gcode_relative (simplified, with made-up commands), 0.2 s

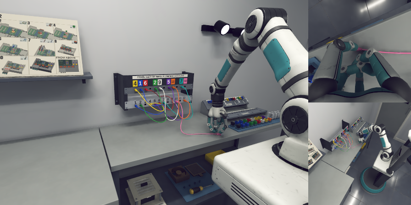R 539 -201 890, -12 -4 -99, 97 23 -12, 19, tips 0 -19 145, -14 4 115, 10 13 146, -10 13 146, 21 7 89. Base. Camera -106 509 1308, 88 -40 -27, -41 -91 2

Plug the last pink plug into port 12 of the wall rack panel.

G91 G1 X0.4 Y-0.3 Z1.5 A-0.1 B-0.3 C-0.5 S18.0
